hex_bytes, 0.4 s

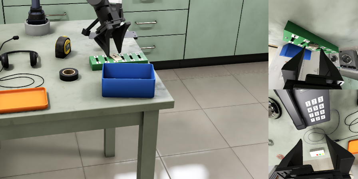R -592 519 1167, -4 100 5, 98 3 18, 75. L -53 595 1341, 41 77 -49, 76 0 65, 48. Camera 638, 2 48 87, 100 -4 0

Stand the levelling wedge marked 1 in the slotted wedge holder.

80080080080080080000083080881F7F6807804832
